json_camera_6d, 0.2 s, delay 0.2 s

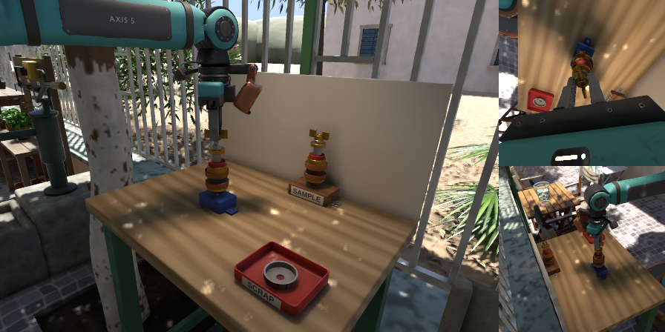R -79 -76 695, -2 94 35, 12 -35 93, 23. Camera 366, 2 -94 -35
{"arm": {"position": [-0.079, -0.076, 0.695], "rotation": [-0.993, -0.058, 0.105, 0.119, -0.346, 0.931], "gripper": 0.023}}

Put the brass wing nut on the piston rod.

{"arm": {"position": [-0.080, -0.068, 0.697], "rotation": [-0.866, -0.190, 0.462, 0.499, -0.293, 0.815], "gripper": 0.013}}
